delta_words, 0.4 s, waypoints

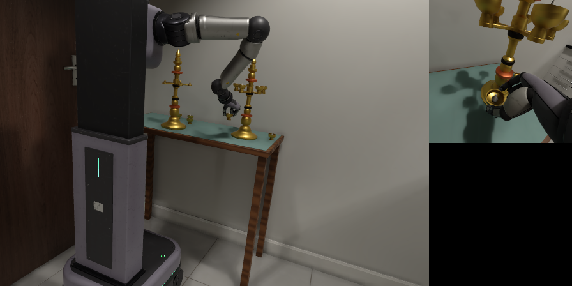R 95 215 1385, -14 81 57, 97 0 25, 20, tips 13 17 104, 13 61 105, 5 37 53, -8 35 48. Base. Camera 1089, 2 25 97, 100 -10 0

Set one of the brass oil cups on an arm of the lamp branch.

R left 58 up 42 away 52 ccw 22 close 15t502517496i502483496m500500500r500501499 B500500500
